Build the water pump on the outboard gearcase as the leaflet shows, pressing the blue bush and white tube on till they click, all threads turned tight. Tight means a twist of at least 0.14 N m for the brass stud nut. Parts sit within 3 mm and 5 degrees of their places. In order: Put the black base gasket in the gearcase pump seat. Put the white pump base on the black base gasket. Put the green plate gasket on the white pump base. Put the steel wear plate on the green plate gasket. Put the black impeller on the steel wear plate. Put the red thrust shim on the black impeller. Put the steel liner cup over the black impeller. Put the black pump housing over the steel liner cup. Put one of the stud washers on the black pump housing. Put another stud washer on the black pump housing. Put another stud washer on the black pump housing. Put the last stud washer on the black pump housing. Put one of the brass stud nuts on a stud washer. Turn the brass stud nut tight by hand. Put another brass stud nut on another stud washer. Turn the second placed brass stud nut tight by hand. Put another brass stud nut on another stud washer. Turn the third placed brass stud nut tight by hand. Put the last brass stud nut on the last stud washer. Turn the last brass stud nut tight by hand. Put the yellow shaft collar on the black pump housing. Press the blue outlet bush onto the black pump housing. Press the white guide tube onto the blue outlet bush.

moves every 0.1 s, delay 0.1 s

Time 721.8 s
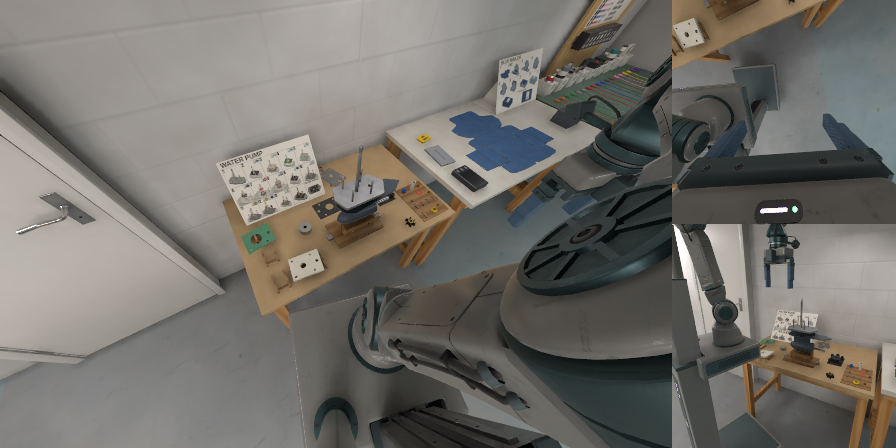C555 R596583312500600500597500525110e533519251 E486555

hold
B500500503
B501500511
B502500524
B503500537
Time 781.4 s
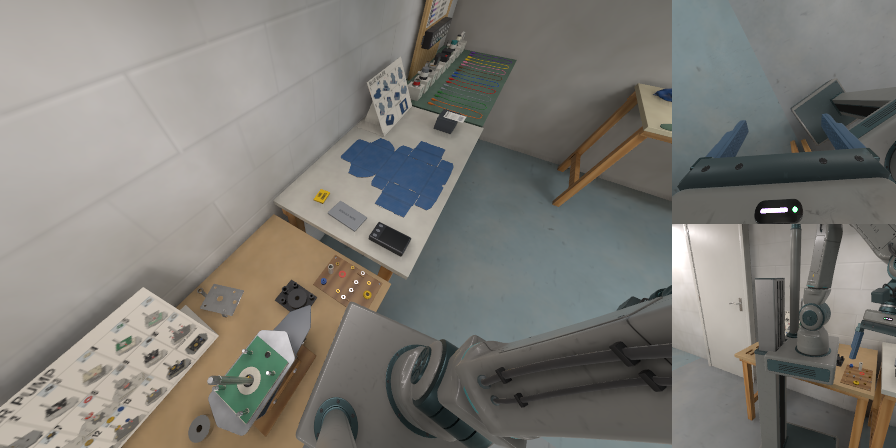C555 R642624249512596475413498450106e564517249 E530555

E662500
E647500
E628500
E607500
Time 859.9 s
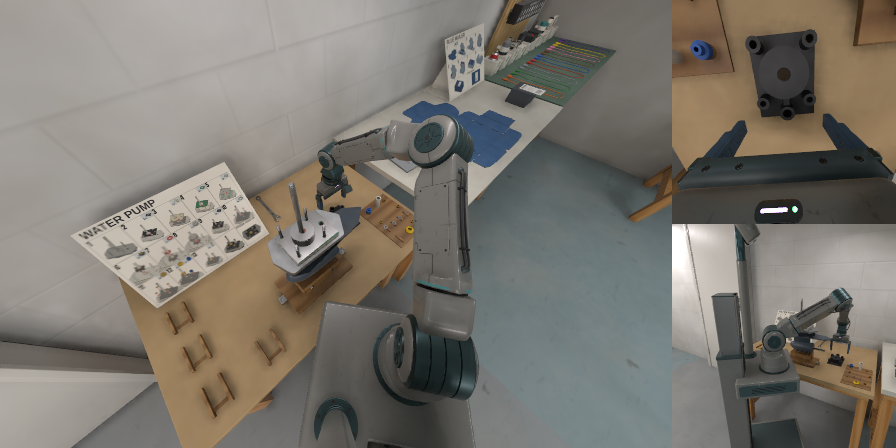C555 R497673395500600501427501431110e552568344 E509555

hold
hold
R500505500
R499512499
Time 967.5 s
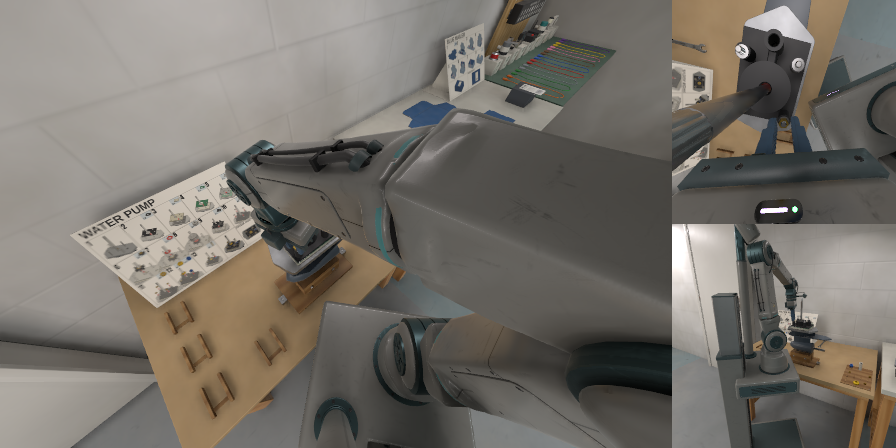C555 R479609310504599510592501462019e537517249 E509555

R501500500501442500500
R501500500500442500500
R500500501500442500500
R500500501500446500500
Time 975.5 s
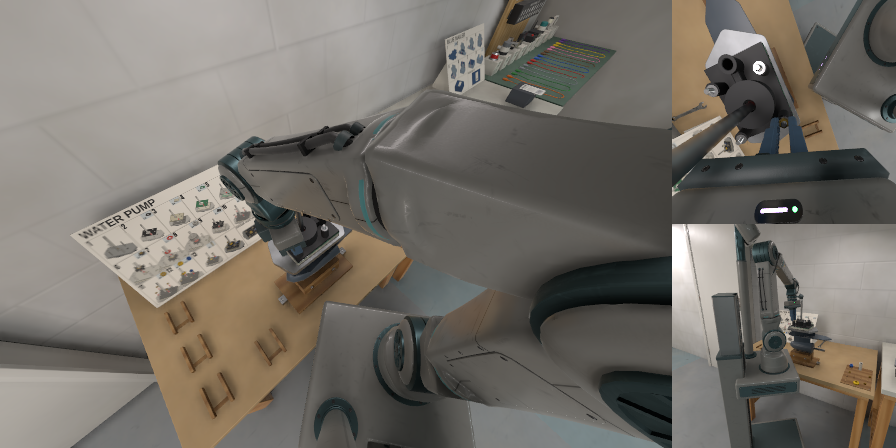C555 R479609311510599505542500409012e535517255 E509555

R501499500500477500500
R501500500500455500500
R500500499500444500500
R500500500500442501500
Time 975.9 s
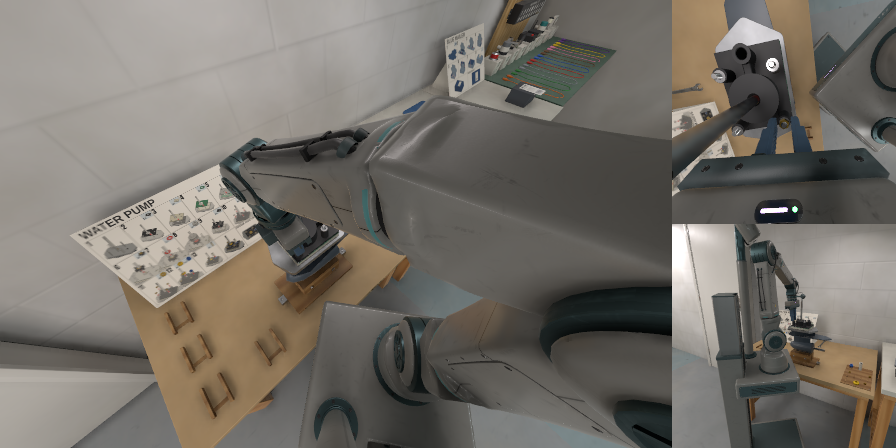C555 R479609311508599508569500427019e536517252 E509555

R501500500500443500500
R501500500500443500500
R500500500500442500500
R501500500500442500500
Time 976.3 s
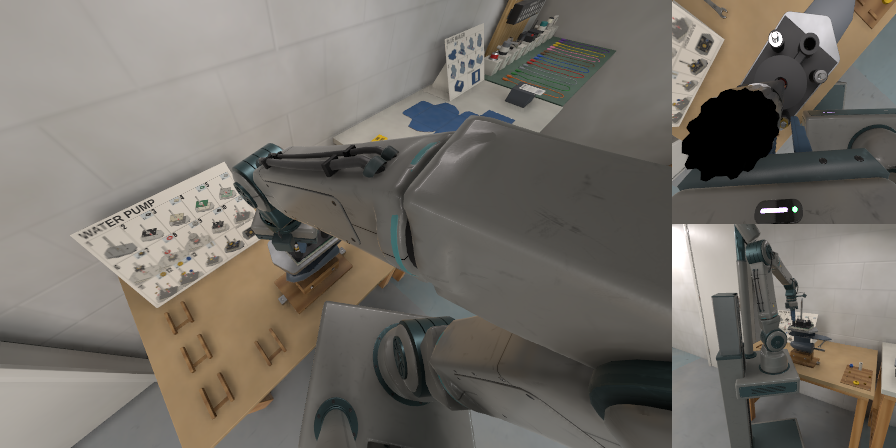C555 R479609311500599511600500502019e538517248 E509555

R501499500500442500500
R500500500500446500500
R500500501500466500500
R500500500500487500500
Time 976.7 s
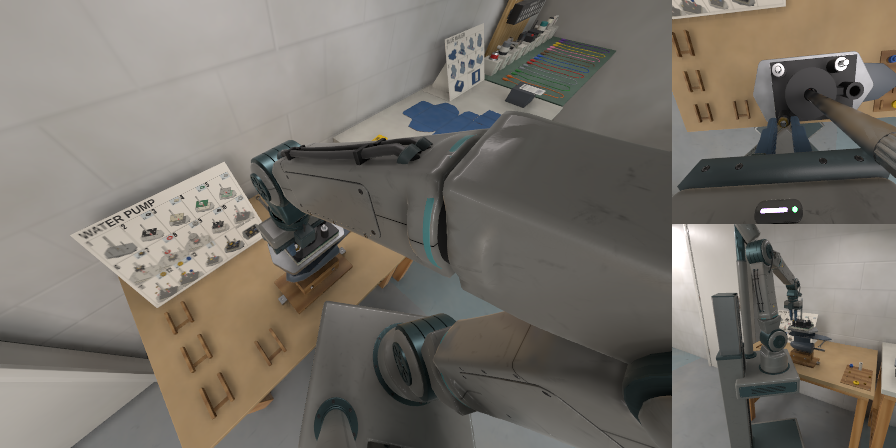C555 R480609311492599507566500575019e541517248 E509555

hold
hold
R500500500500523500490
R500500500500547500500
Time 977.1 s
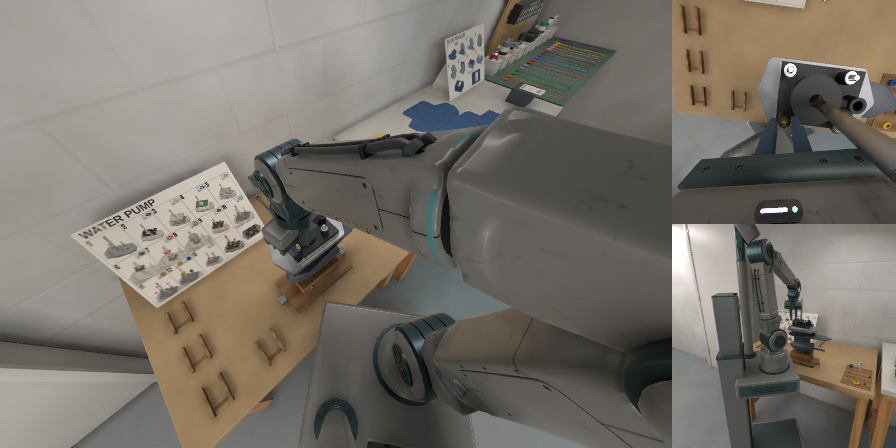C555 R480609311491599506557500582019e542517249 E509555

R500500500500557500500
R500500500500557500500
R500500500500558500500
R500500500500558500500
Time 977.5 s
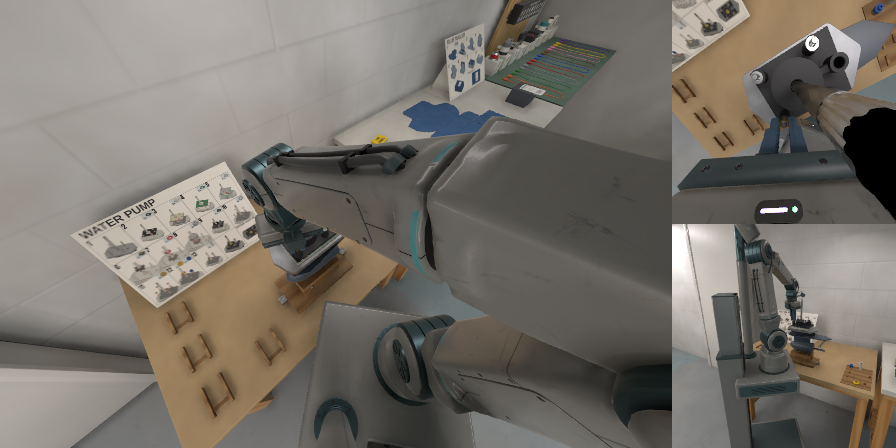C555 R479609310497599511597500522012e539517248 E509555

R500500500500558500500
R500500500500558500500
R500500500500558501500
R500500500500553501500
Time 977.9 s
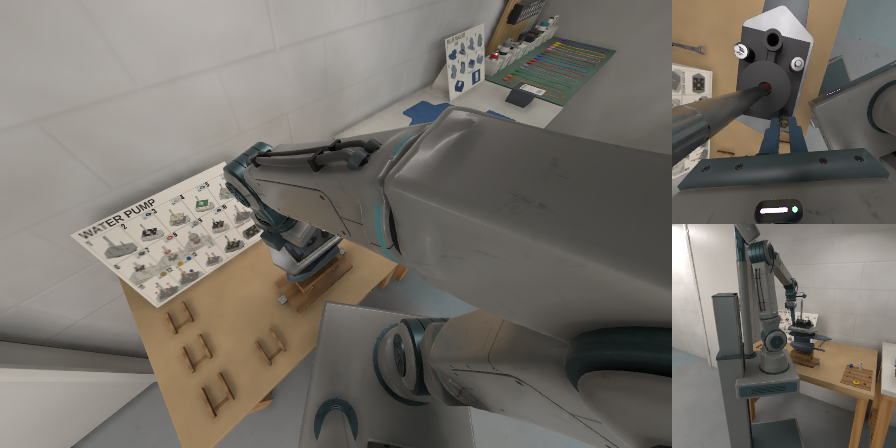C555 R479609310506599509581500442012e536517251 E509555

R501500500500534500500
R501500500500513500500
hold
R501500500500500500500
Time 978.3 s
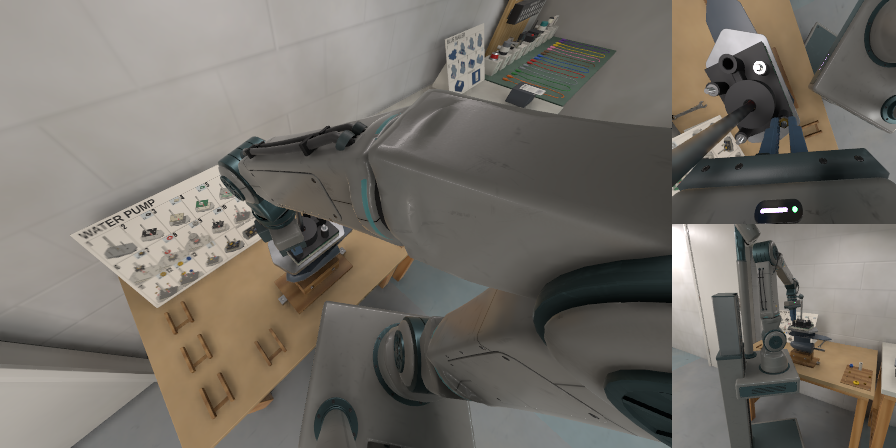C555 R479609311509599505542501409012e536517255 E509555

hold
R501500500500496500507
R501500500500477500500
R501500500500456500500
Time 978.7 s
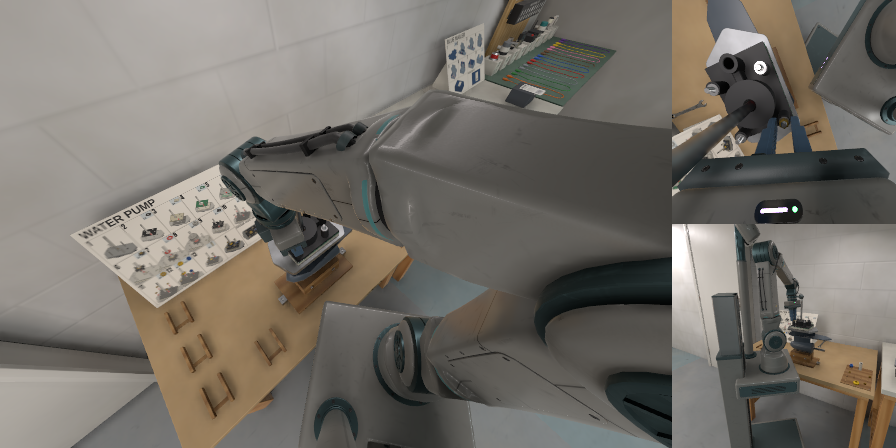C555 R479609311509599506547501412019e536517255 E509555

R500500499500444500500
R500500500500442500500
R501500500500442500500
R500499500500443500500
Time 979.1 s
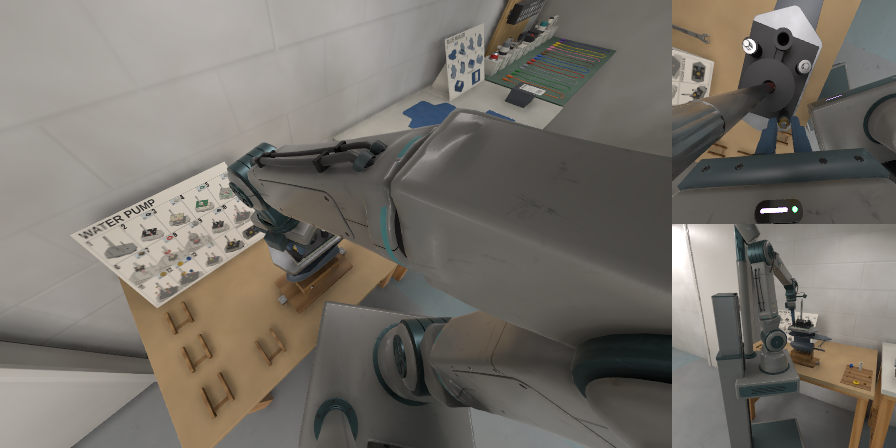C555 R479610311503599510596500472019e537517250 E509555

R500499500500443500500
R501500500500442500500
R501500501500442500500
R500500500500446500500
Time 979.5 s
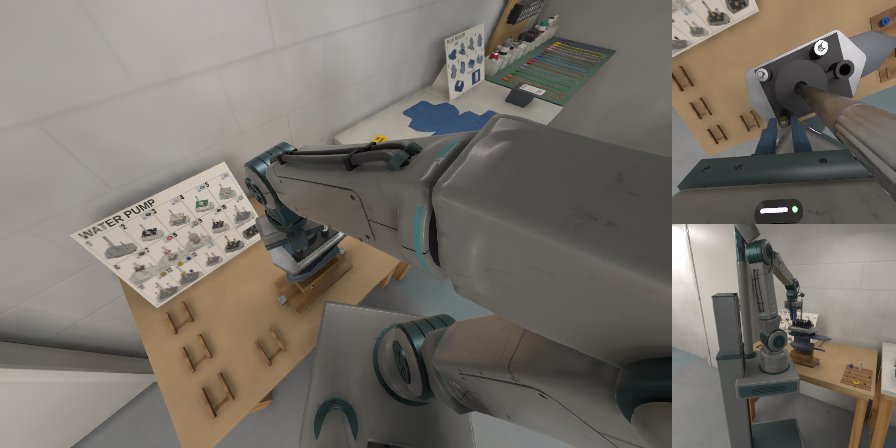C555 R480609310494599509585500552019e540517248 E509555

R500500500500466500500
R500500500500487500500
hold
hold
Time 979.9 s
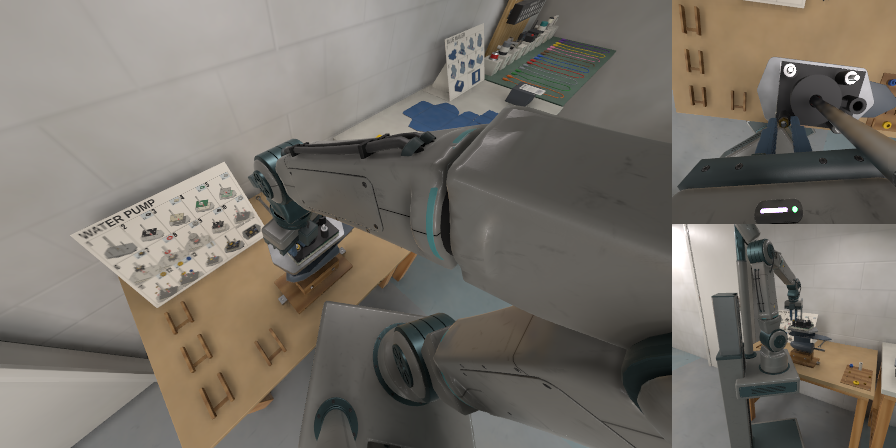C555 R480609311491599506557500582019e542517249 E509555

R500500500500523500489
R500500499500546500500
R501500499500557500500
R501500499500558500500
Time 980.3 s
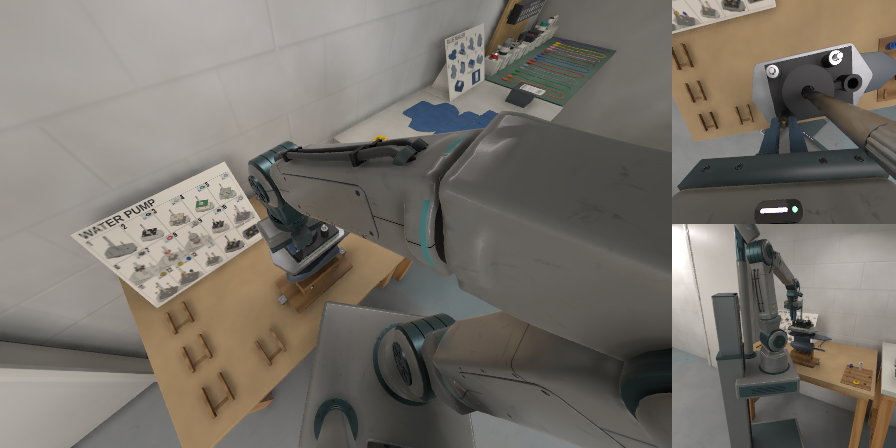C555 R479609311494599509586500551012e541517248 E509555

R500500500500558500495e490501499
R500500500500558500504
R500500500500558500500
R500500500500557500500
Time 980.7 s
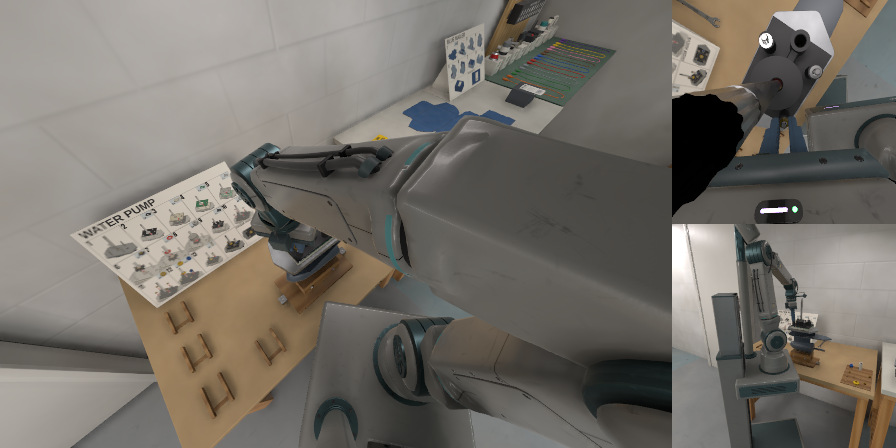C555 R479609311503599511595500470012e537517248 E509555

R500500500500557500500
R500500500500554500500
R501500500500535500500
hold
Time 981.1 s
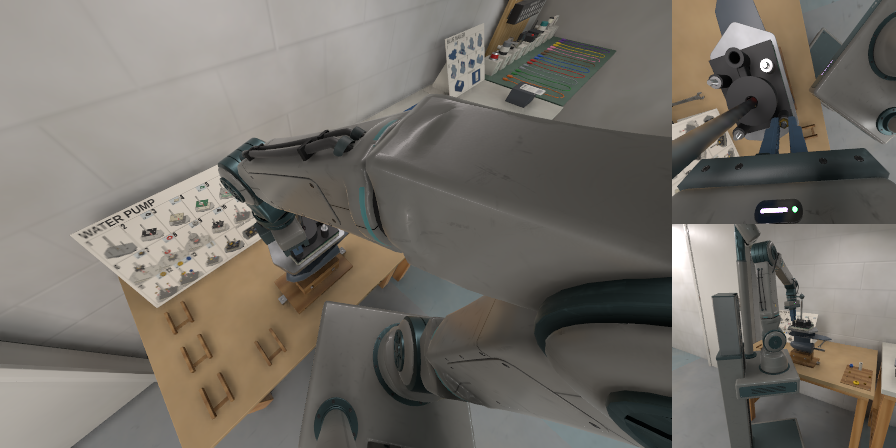C555 R479609311510599506547500412012e535517254 E509555

hold
hold
R501500500500477500510
R501500499500454500507
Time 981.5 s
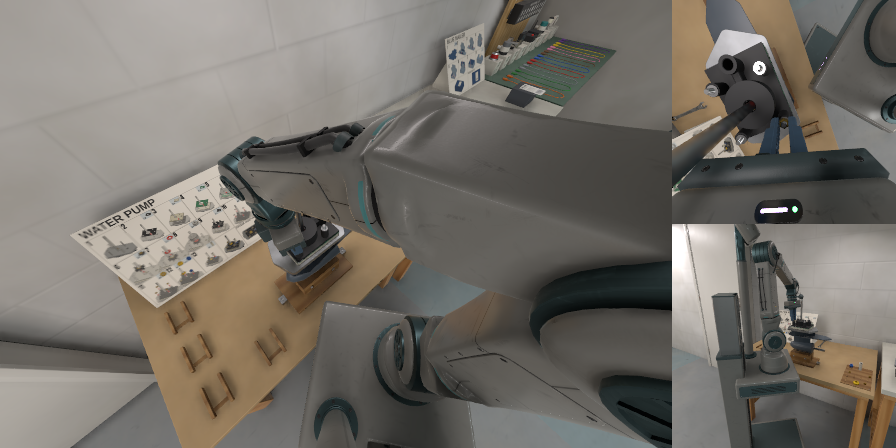C555 R479609311510599505545500411012e535517255 E509555

R501500499500443500500
R500499500500442501500
R500500500500442500500
R500500500500442500500
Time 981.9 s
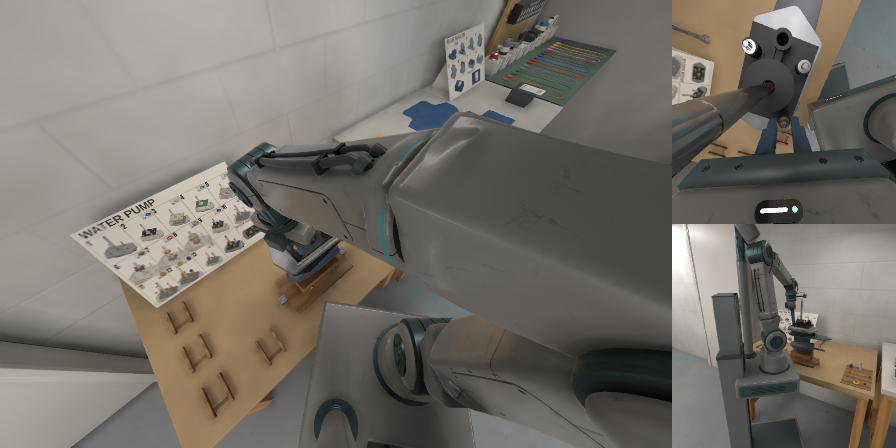C555 R479609310502599511596501471019e537517249 E509555

R501500500500442500500
R501500500500443500500
R500499500500443500500
R500500501500446500500
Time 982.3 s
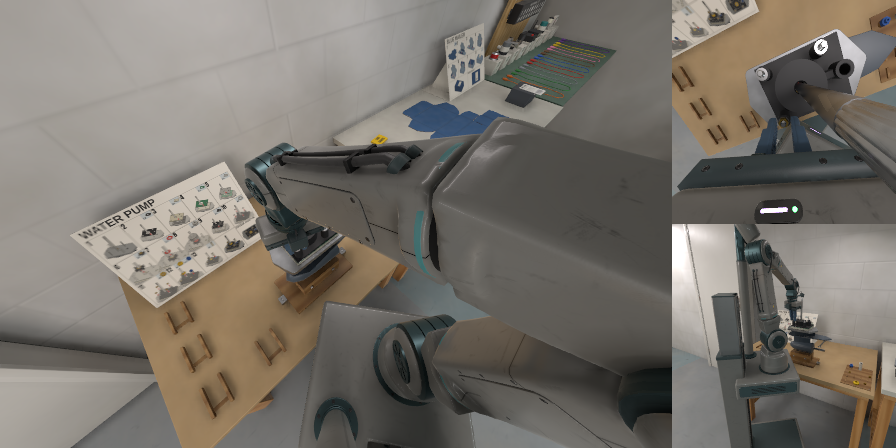C555 R479609310494599509586500552019e540517247 E509555

R501500501500465500500
hold
hold
R500500500500500500500
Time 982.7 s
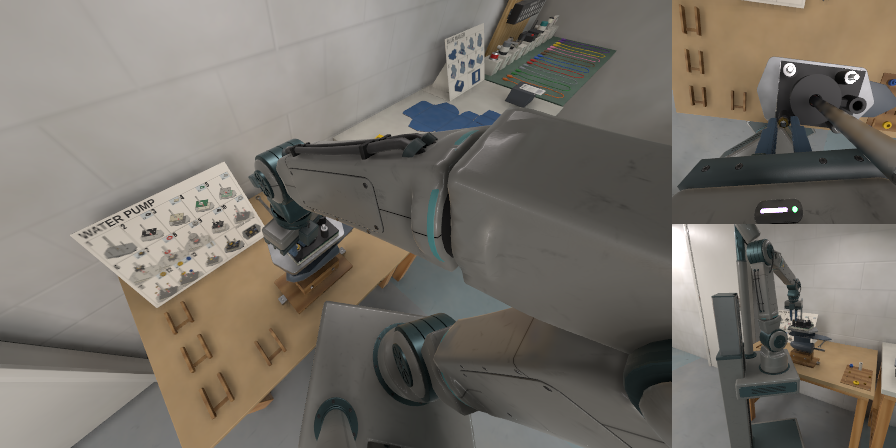C555 R480609311491599506558500582019e542517249 E509555

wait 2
R500500500500523500489
R500500499500546500500
R500500500500557499500
R500500500500558500500
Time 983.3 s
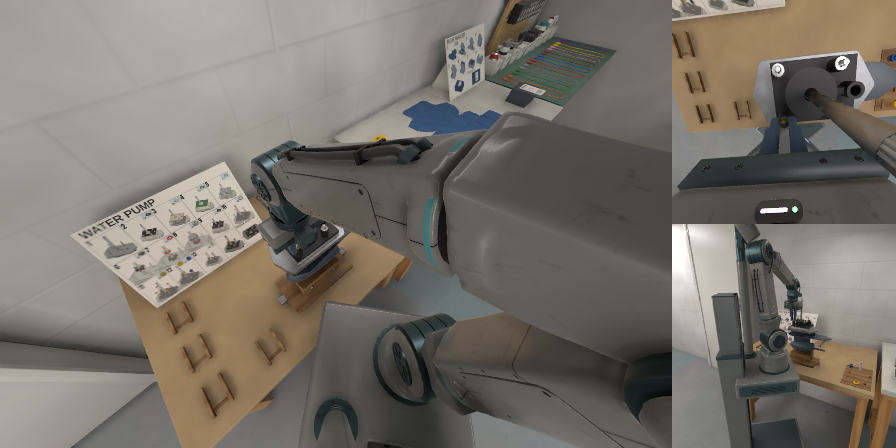C555 R480609310493599509580500560012e541517248 E509555

R500500500500558500495
R500500500500556500500
R500500500500488500500
R501500500
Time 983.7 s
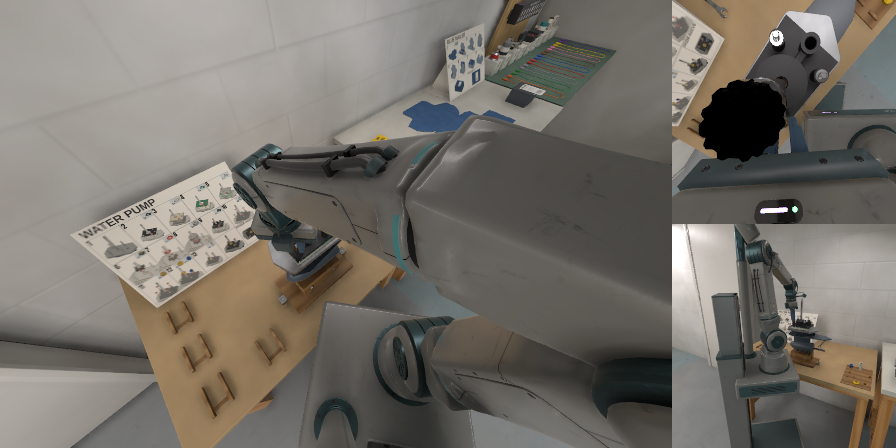C555 R479609310502599511598500482014e538517249 E509555

hold
hold
R501500500500501500504
R501500500500502500500
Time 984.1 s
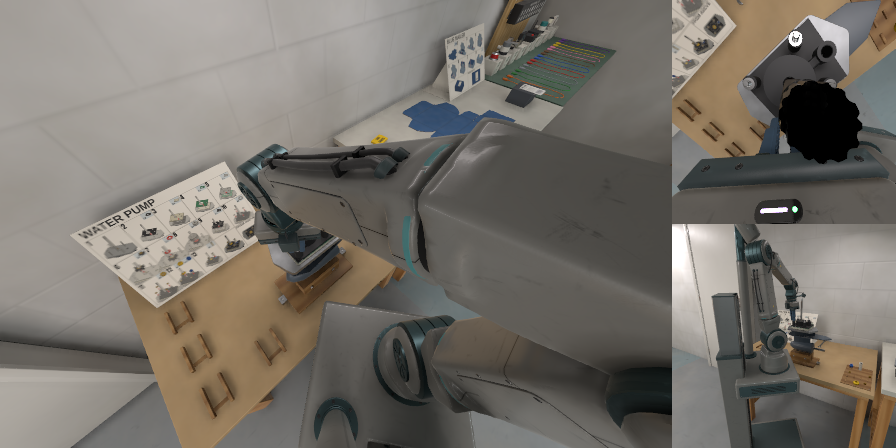C555 R479609310498599511599500513012e539517247 E509555

R501500500500505500500
R501499500499508500500
hold
R501499501500503500500
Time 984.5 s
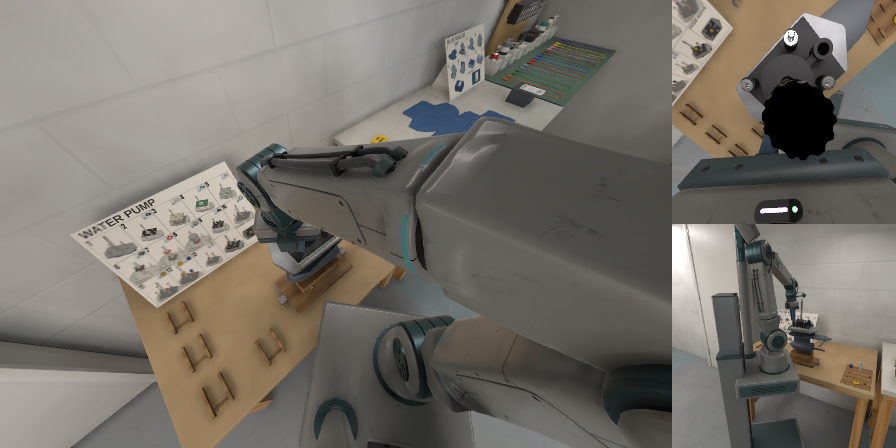C555 R480609310499599511600500507012e539517248 E509555

hold
hold
R501499501500501500510
hold
R500500500
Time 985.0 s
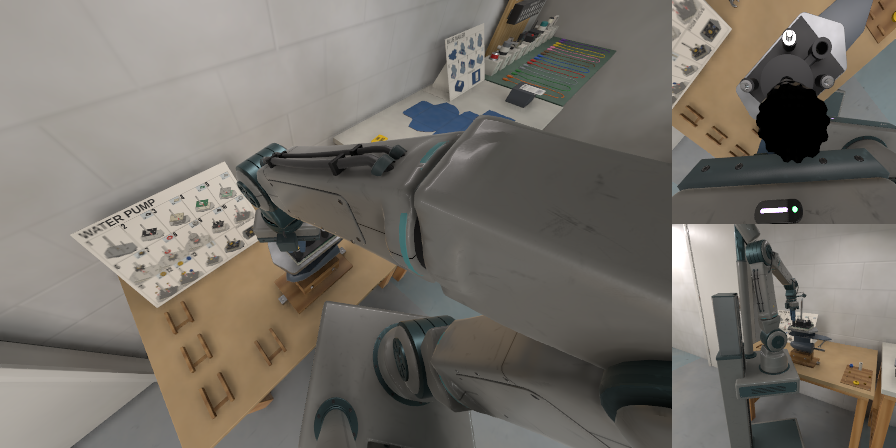C555 R480609310499599511600500506022e539517248 E509555

hold
R500498499
R501490499
R503482498
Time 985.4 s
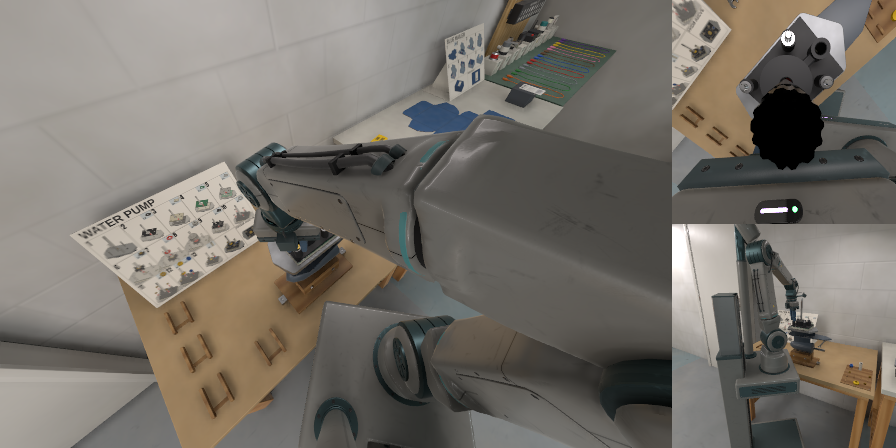C555 R480609310499599511600500506022e539517248 E509555

R511479496500496500500
R521481497499492500500
R535491501499487500500
R545503508498483499500
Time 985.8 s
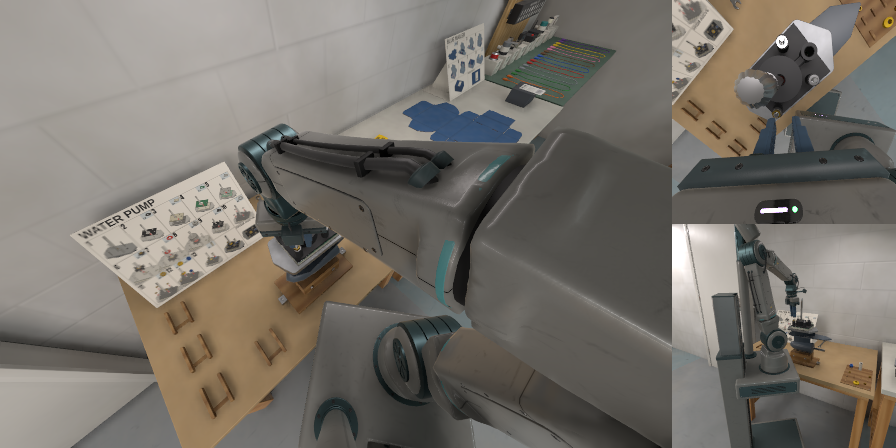C555 R484601309498599510599500511022e541518240 E509555

R548510512498481499500
R547513515498481499500
R544516519498481499500
R542519523498481498500
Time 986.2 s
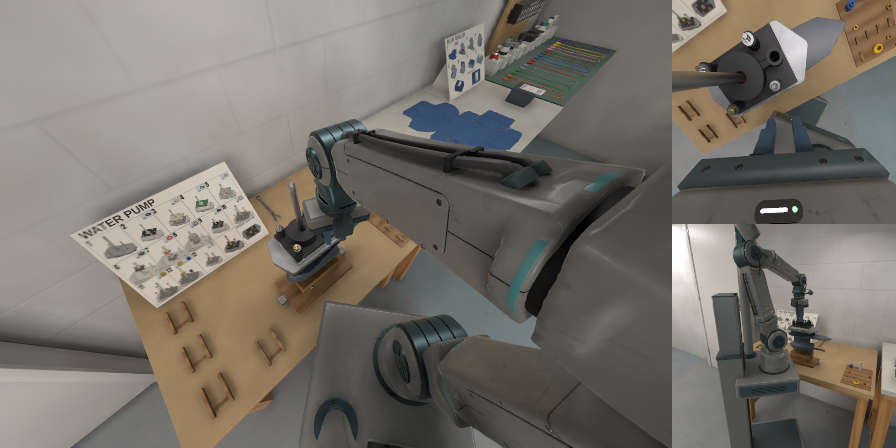C555 R503604314497600507593501536022e545519236 E509555

R538521528499481498500
R535522530499481498500
R532522533499481498500
R530523535499481498500
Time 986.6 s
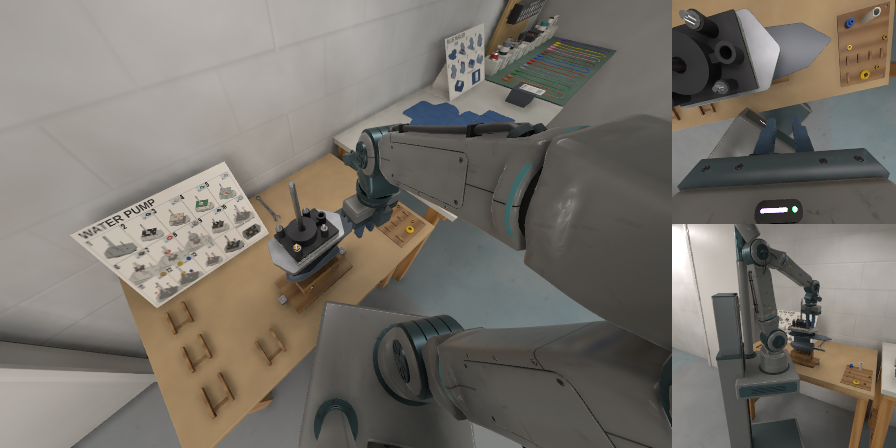C555 R519612325497600503580500561022e545517246 E509555

R528524536499481498500
R527524537499481498500
R525524538499481498500
R524525538500481498500
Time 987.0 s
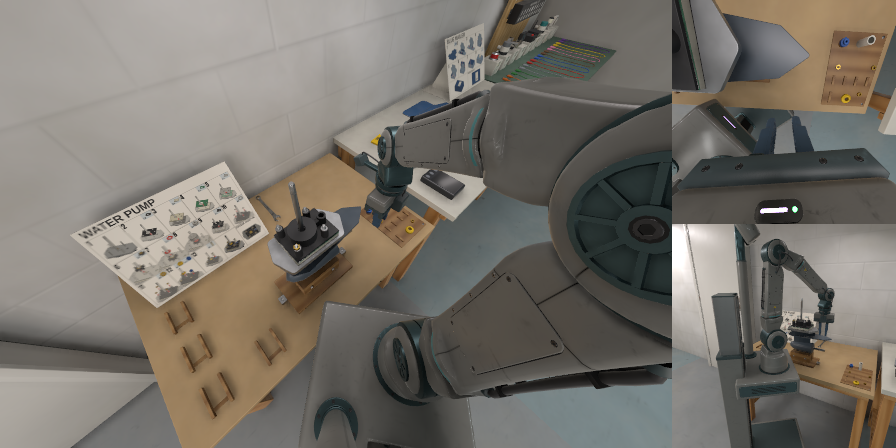C555 R532622340499600500560500580022e543516266 E509555

R523525539500481498500
R523525539500481498500
R523525539500481498500
R523525539500481498500
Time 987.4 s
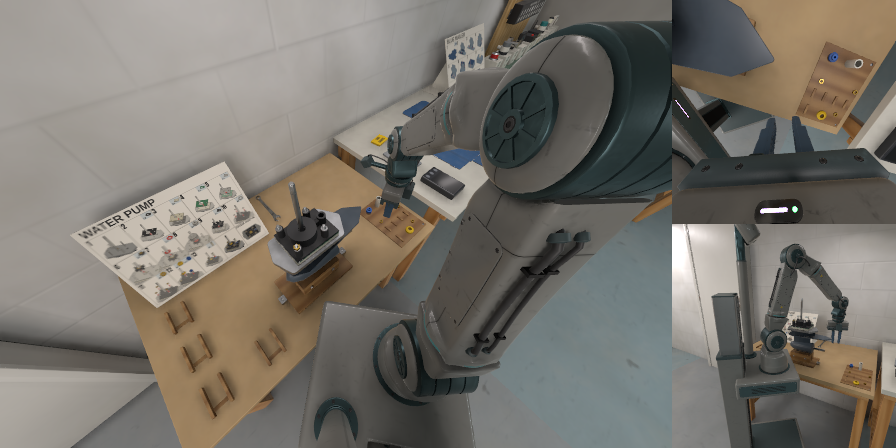C555 R542633356502600499535500593022e542520287 E509555

R522525539500481498500
R522525539500481498500
R522524539501481498500
R522525539501482498500
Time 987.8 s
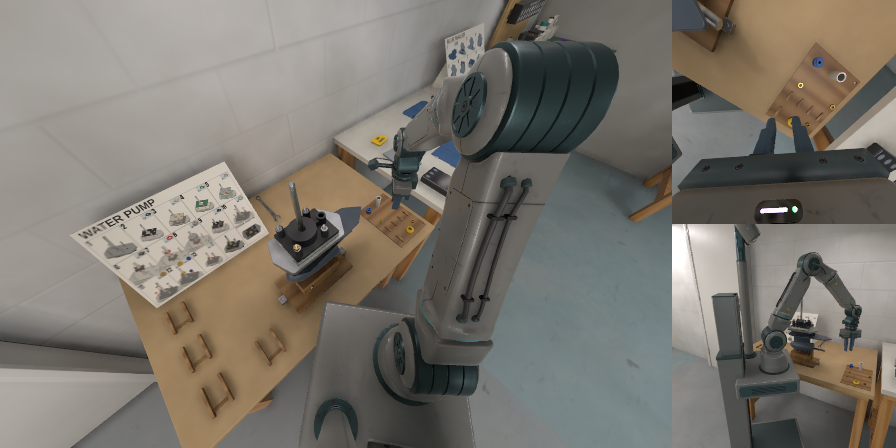C555 R551644372505600499508501600022e545528306 E509555

R521525539501482498500
R521526539501481498500
R521527539501481498500
R519530536501481498500
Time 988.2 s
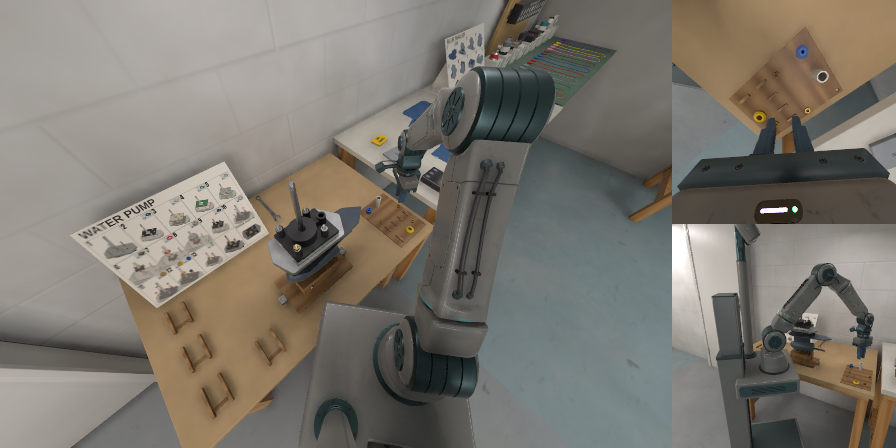C555 R560654389507600501481500598022e551539321 E509555

R516535530501482498500
R511538521502485498500
R505534511502491499500
R501524503
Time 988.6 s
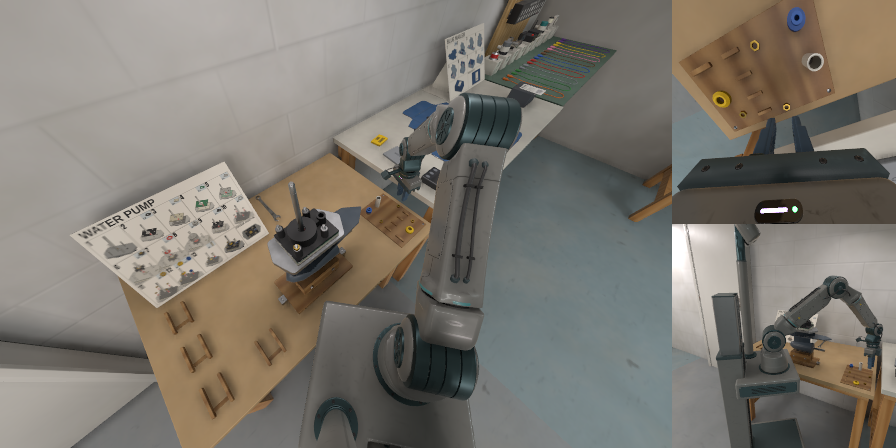C555 R567669402510599504456501590022e556552333 E509555

R500512500
hold
R500500500500500500500
hold
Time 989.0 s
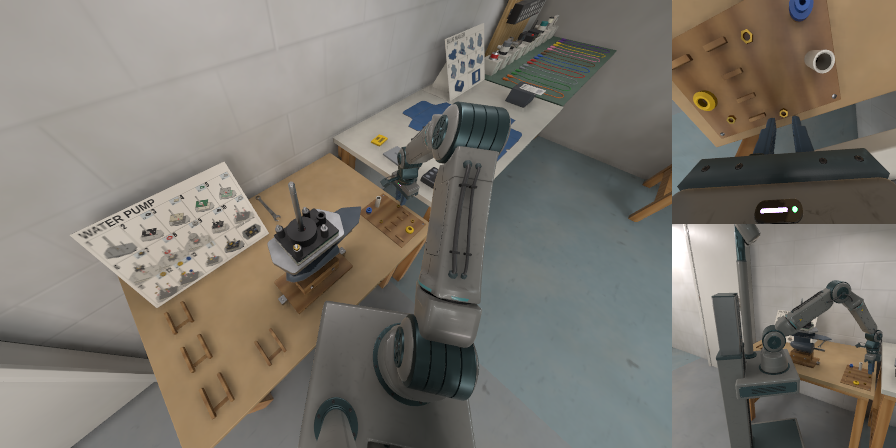C555 R567676402510599505454500589022e557556336 E509555

R500500500500501500500
R500503500500503500500
R500506499500507500500
R499511499500511500500
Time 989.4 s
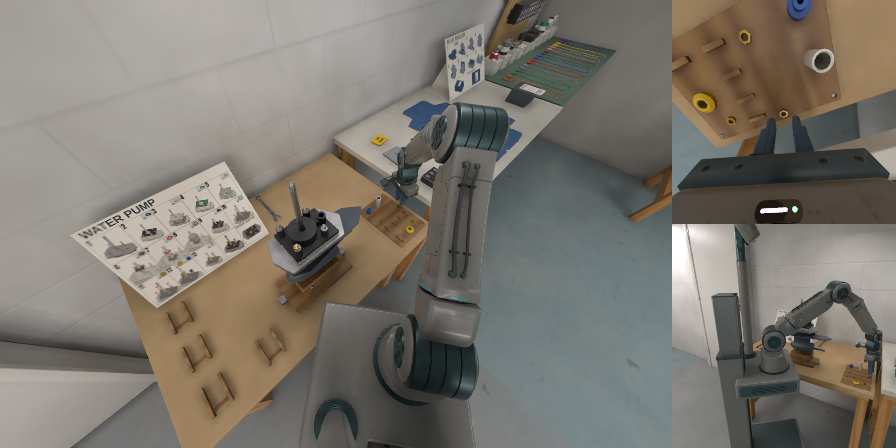C555 R567676403510599505456500590022e557557336 E509555

R499513499500513500500
R499512500500509500500
R500509500
R500507500
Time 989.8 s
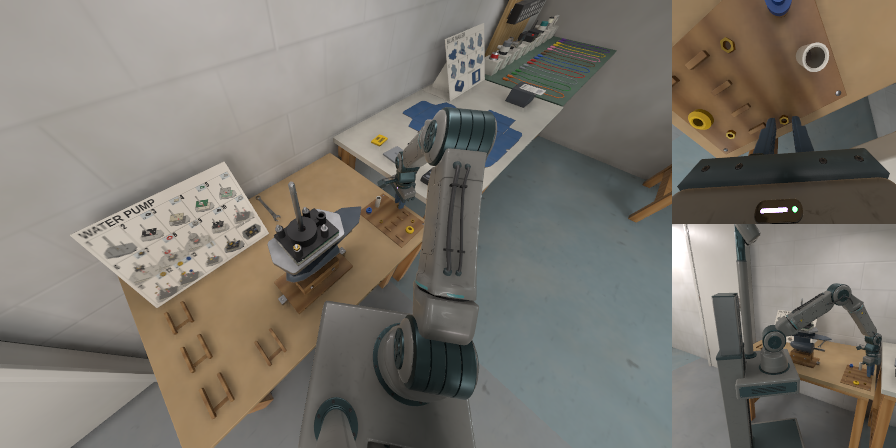C555 R567681402510599504470500595022e555560339 E509555

R500505500
R500503500
R500502499
hold
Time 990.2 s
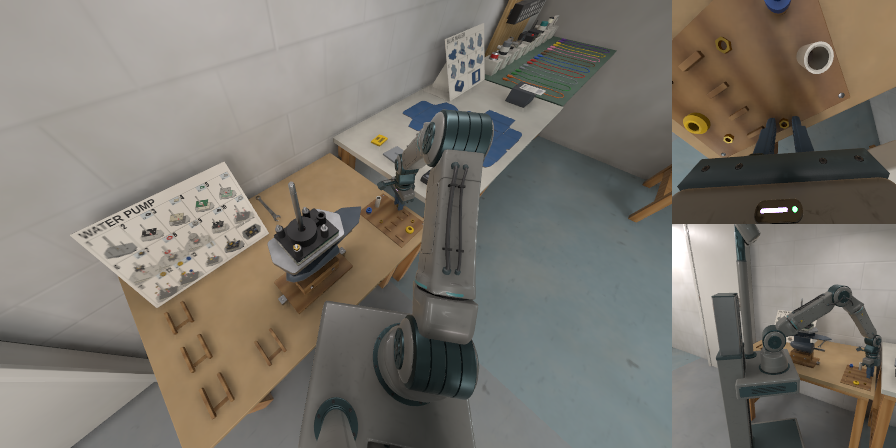C555 R567683402510599504470500595022e555561340 E509555

hold
R500500500500500500488
hold
hold
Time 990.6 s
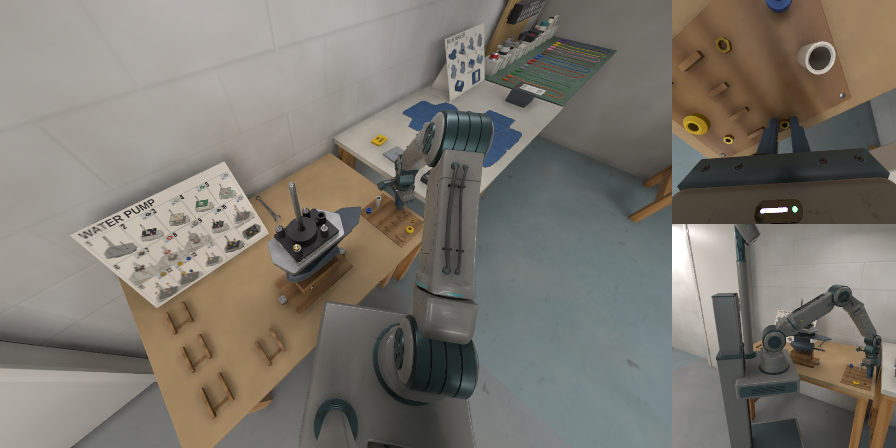C555 R567684402510599504470500595012e555561340 E509555

R500500500500500500497
hold
hold
R500491500
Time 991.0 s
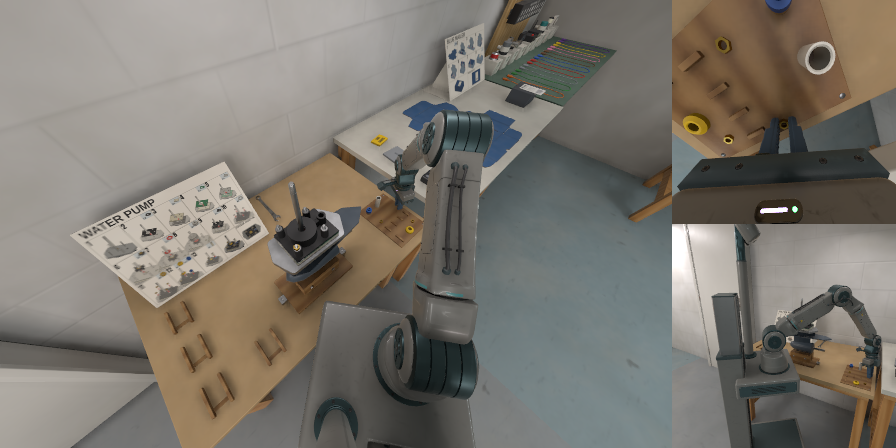C555 R567684402510599504470500595012e555561340 E509555

R499481500
R497471498
R494465496e492477485
R486458491
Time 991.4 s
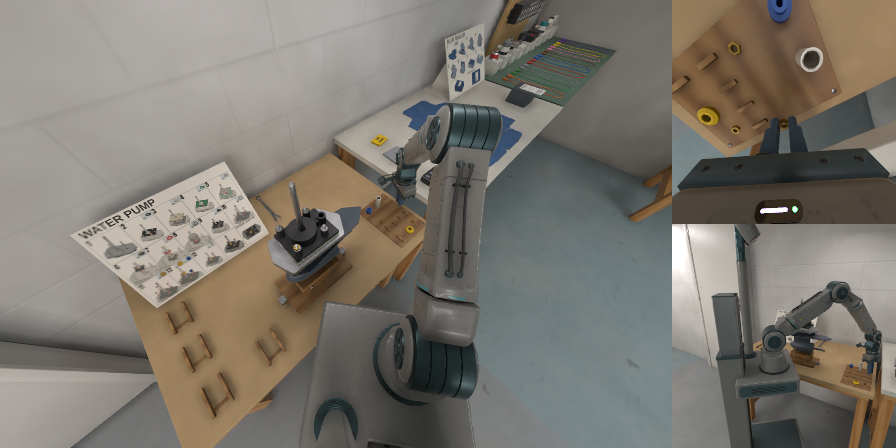C555 R566675402510599504470500595012e555557337 E509555

R477454487
R473455483
R471456482
R469458480
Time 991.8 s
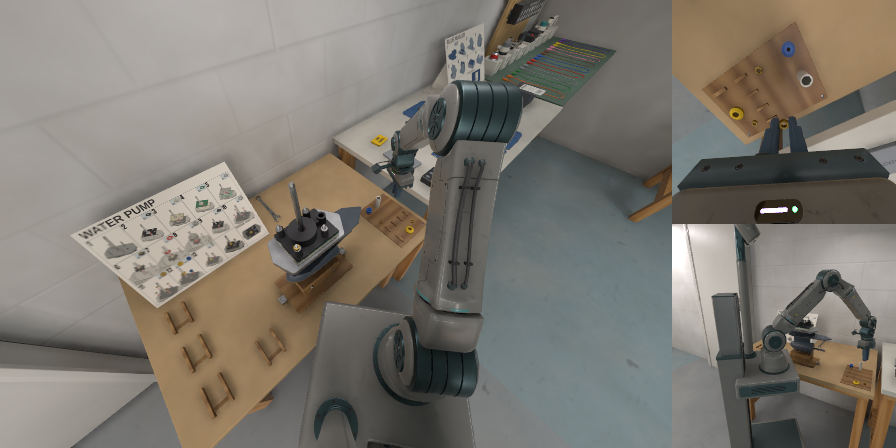C555 R557656396510599504470499595012e549544327 E509555

R467460479
R467461478
R467462478499501500500
R466463478499507500500
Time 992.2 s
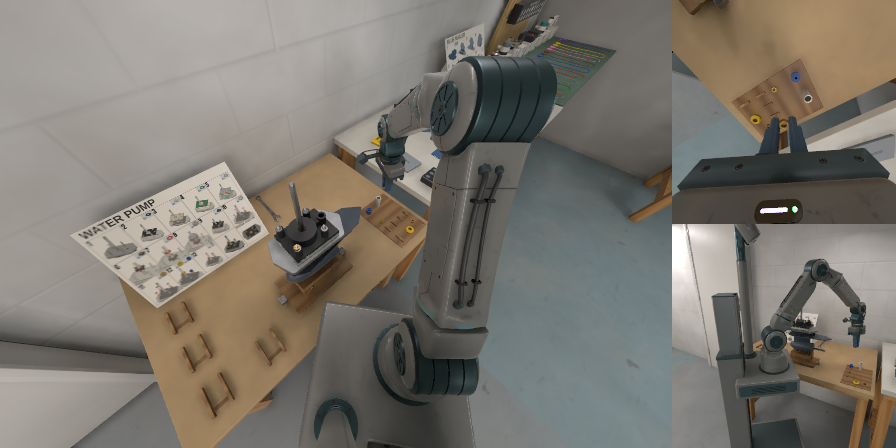C555 R543639387510599504470499595012e543533313 E509555

R464464477500512500500
R464465476500515500500
R464465475499516500500
R463467475499517500500
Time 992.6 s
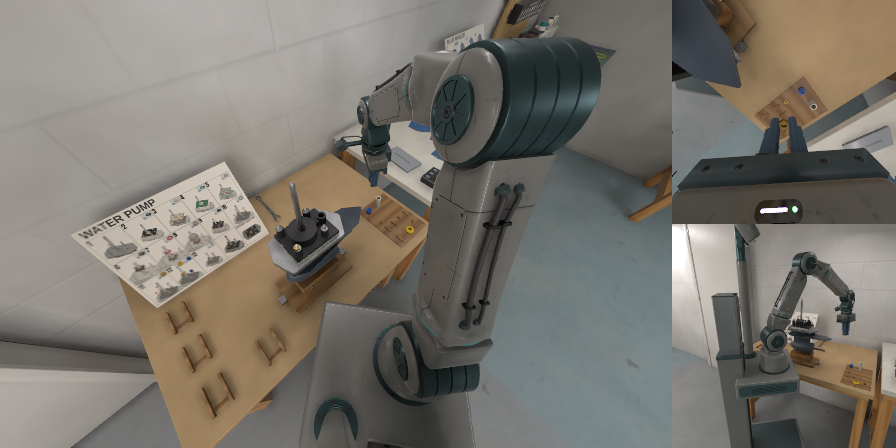C555 R528624377511599502487499599012e538526301 E509555

R462469474500517500500
R461471473500516500500
R460474472499516500500
R459477472499516501500
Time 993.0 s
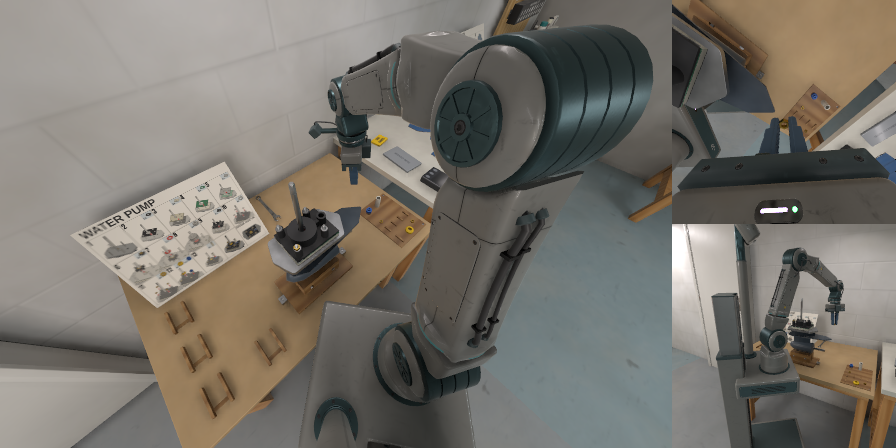C555 R512611366511599500511499599012e535522290 E509555

R458480470500516501500
R457483469500516500500
R456486468500517500500
R456490467499517500500
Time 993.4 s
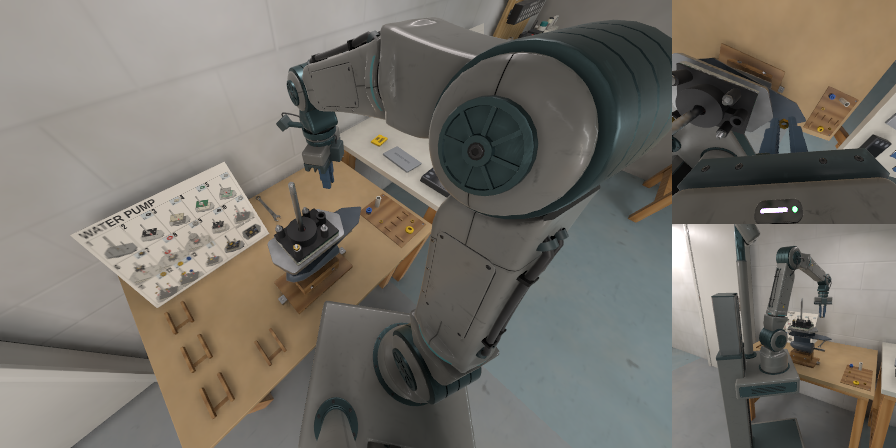C555 R494603353510599497534499594012e533520283 E509555

R460493466499516500500
R476501471500516500500
R493509478500514500500
R503513487500509501500
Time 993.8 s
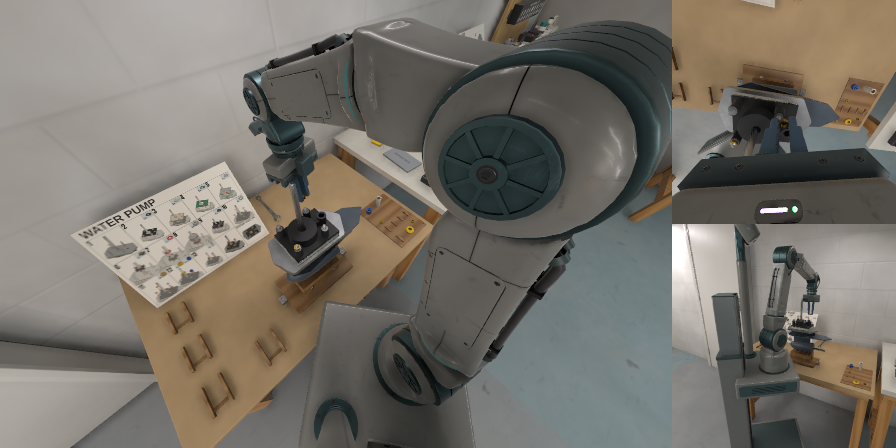C555 R481602340510599495556499583012e531519279 E509555

R504512495500504501500
R503508499
hold
hold
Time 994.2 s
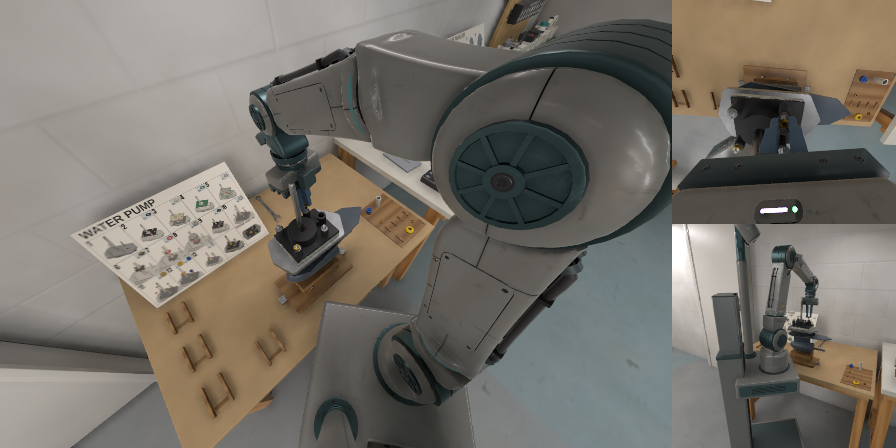C555 R482606337508599494560499580012e531519277 E509555

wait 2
R500501501
R500502501
R500502500
R500502500
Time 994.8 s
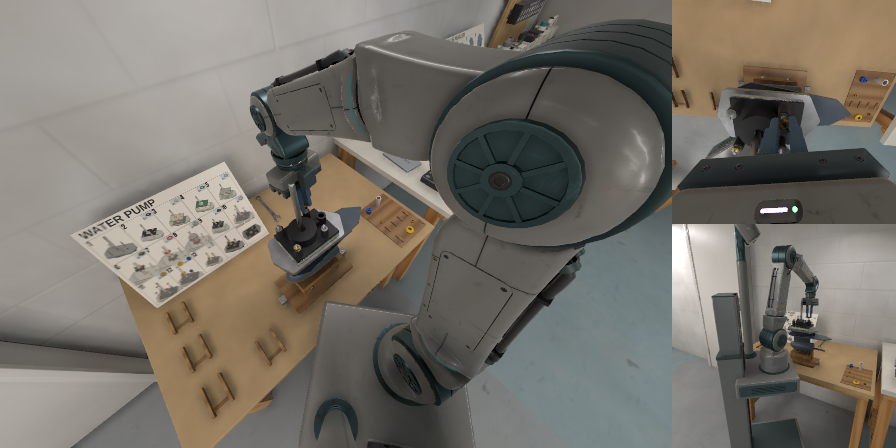C555 R482606338508599494560499580012e531519278 E509555

R500502500
R500503500
R500503500
R500503500
